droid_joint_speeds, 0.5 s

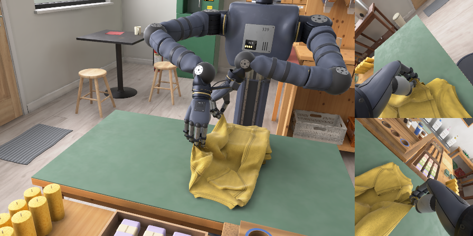R joints 85 30 -100 87 56 -58 62, 629 -101 112, -7 -1 -100, 99 14 -7, 0, tips 14 51 120, 21 59 127, 3 57 126, -13 49 122, -28 51 109. L joints 67 15 -79 103 67 -74 5, 414 -78 124, -3 20 -98, -17 96 21, 0, tips 13 -50 120, 25 -55 125, 3 -57 126, -13 -49 122, -28 -51 110. Torso joints 697. Base. Camera 1445 77 583, -86 -28 -43, -32 95 3

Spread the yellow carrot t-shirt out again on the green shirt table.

[-0.02, 0.12, -0.07, 0.04, -0.03, 0.11, -0.02, 1.00, 0.000, 0.000, 0.000, 0.000, 0.000, 0.000, 0.000, 0.000, 0.000, 0.000, 0.000, 0.000, 0.000, 0.000, 0.000, -0.04, -0.10, -0.05, -0.09, -0.07, 0.04, 0.01, 1.00, 0.000, 0.000, 0.000, 0.000, 0.000, 0.000, 0.000, 0.000, 0.000, 0.000, 0.000, 0.000, 0.000, 0.000, 0.000, 0.001, 0.000, 0.000, 0.000]
